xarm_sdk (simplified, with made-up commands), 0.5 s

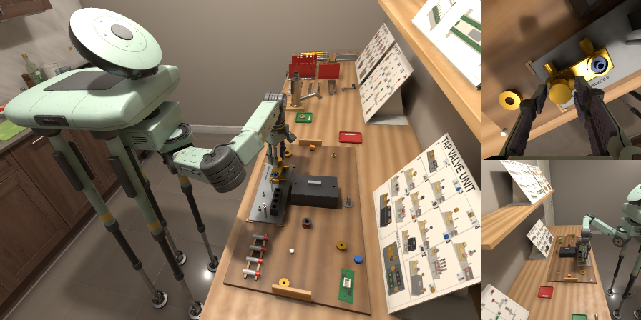R 566 145 74, 0 0 -100, -54 -84 0, 41. Base. Camera 723 -694 727, -28 75 -60, 96 26 -12
arm.set_servo_cartesian([565.8, 145.1, 74.2, -179.9, 0.0, -32.7])
arm.set_gripper_position(294)
base.move(0.0, 0.0, 0.0)

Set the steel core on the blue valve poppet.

arm.set_servo_cartesian([580.2, 152.9, 106.4, -179.9, 0.1, -28.8])
arm.set_gripper_position(174)
base.move(0.1, 0.0, 0.0)
